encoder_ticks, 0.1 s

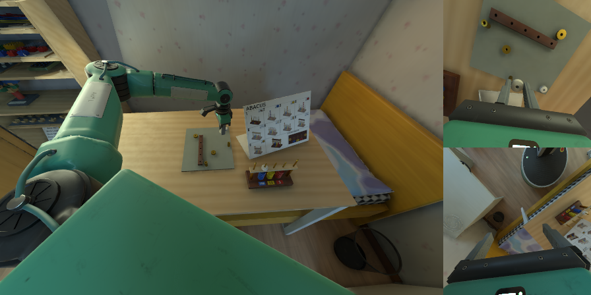R joints 7 112 20 120 -57 100 -144, 375 -418 463, 0 0 -100, 0 100 0, 110. L joints 92 47 -107 96 89 -75 3, 609 280 129, 0 1 -100, 72 69 1, 27. Torso joints 676. Base. Head 27 51. Camera 122 34 662, 56 29 -78, 45 -89 0
2129,3326,2274,3418,1405,3189,411,110,3090,2588,833,3142,3057,1199,2080,27,676,0,0,2048,2354,2627

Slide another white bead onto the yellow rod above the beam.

2130,3331,2276,3413,1410,3191,408,110,3126,2570,825,3211,3074,1183,2131,0,672,0,0,2048,2352,2627
